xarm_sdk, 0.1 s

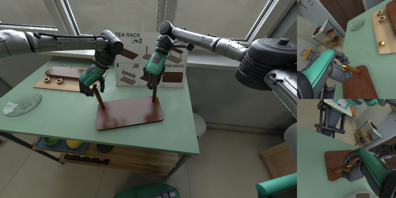R 529 -139 134, 0 1 -100, -73 68 0, 27, tips 15 26 124, 24 67 125, 6 68 125, -10 40 66, -21 39 59. L 532 125 134, 0 -1 -100, 21 -98 1, 27, tips 15 -26 125, 24 -67 125, 6 -68 125, -10 -41 66, -21 -39 59. Base. Head -11 41. Camera 136 -17 493, 65 -15 -75, -20 -98 2
right.set_servo_cartesian([529.0, -138.6, 133.8, 179.8, 0.3, -132.7])
right.set_gripper_position(235)
right.move_thumb(14.7, 25.9, 124.1)
right.move_index(23.7, 67.3, 125.3)
right.move_middle(6.4, 67.7, 125.3)
right.move_ring(-10.2, 40.2, 65.8)
right.move_little(-21.1, 39.4, 59.1)
left.set_servo_cartesian([531.5, 124.6, 133.9, 179.7, 0.1, 12.3])
left.set_gripper_position(235)
left.move_thumb(15.2, -26.0, 124.6)
left.move_index(23.6, -67.3, 125.0)
left.move_middle(6.0, -67.7, 125.0)
left.move_ring(-10.2, -40.6, 66.2)
left.move_little(-21.5, -39.2, 59.3)
base.move(0.0, 0.0, 0.0)
head.move(-11.5, 41.3)

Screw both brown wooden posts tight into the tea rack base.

right.set_servo_cartesian([529.3, -138.7, 133.4, 179.8, 0.3, -132.8])
right.set_gripper_position(164)
right.move_thumb(14.7, 29.9, 124.1)
right.move_index(23.7, 62.3, 125.3)
right.move_middle(6.4, 62.7, 125.3)
right.move_ring(-10.3, 40.1, 65.7)
right.move_little(-21.5, 39.4, 58.5)
left.set_servo_cartesian([531.5, 124.7, 133.8, 179.7, 0.1, 12.3])
left.set_gripper_position(155)
left.move_thumb(15.2, -32.0, 124.6)
left.move_index(23.6, -63.3, 125.0)
left.move_middle(6.0, -63.7, 125.0)
left.move_ring(-10.2, -40.6, 66.4)
left.move_little(-21.2, -39.2, 58.6)
base.move(0.0, 0.1, 0.0)
